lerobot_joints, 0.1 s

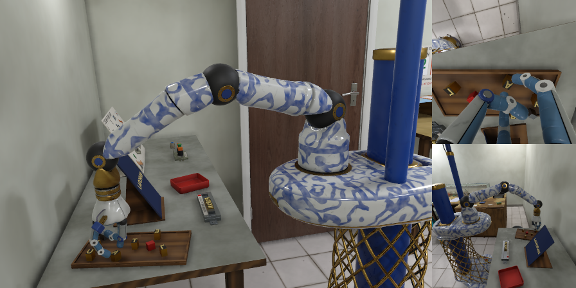R joints -17 68 -25 61 27 56 34, 660 48 46, 0 -2 -100, 74 -68 1, 36, tips 0 28 103, 21 12 147, -21 13 147. Torso joints 592. Base. Camera 536 836 523, -18 -95 -27, -98 20 -5
{"j1.pos": -17.1, "j2.pos": 67.6, "j3.pos": -24.9, "j4.pos": 61.3, "j5.pos": 26.7, "j6.pos": 56.3, "j7.pos": 33.9, "grip.pos": 25, "thumb_x.pos": 0.0, "thumb_y.pos": 28.4, "thumb_z.pos": 102.7, "index_x.pos": 21.4, "index_y.pos": 12.0, "index_z.pos": 146.9, "middle_x.pos": -21.4, "middle_y.pos": 12.6, "middle_z.pos": 146.8, "t1.pos": 592.0, "forward.pos": 0.0, "left.pos": 0.0, "turn_left.pos": 0.0}

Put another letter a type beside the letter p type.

{"j1.pos": -16.9, "j2.pos": 68.7, "j3.pos": -24.5, "j4.pos": 61.0, "j5.pos": 26.9, "j6.pos": 55.5, "j7.pos": 33.9, "grip.pos": 25, "thumb_x.pos": 0.0, "thumb_y.pos": 28.6, "thumb_z.pos": 101.9, "index_x.pos": 21.3, "index_y.pos": 12.0, "index_z.pos": 147.0, "middle_x.pos": -21.3, "middle_y.pos": 12.6, "middle_z.pos": 146.9, "t1.pos": 592.1, "forward.pos": 0.0, "left.pos": 0.0, "turn_left.pos": 0.0}
